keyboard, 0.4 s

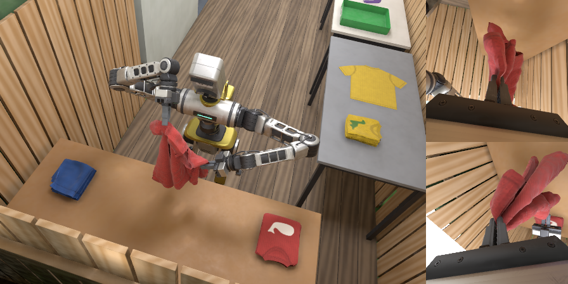R -110 933 837, -3 71 -71, 35 67 65, 4. L 48 1186 820, -85 50 19, -27 -10 -96, 3. Base. Camera 2322, 6 78 63, 100 -7 0

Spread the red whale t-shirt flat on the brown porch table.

R> a17 f12 i1 j1 L> d29 r31 s18 k7 q8 l7
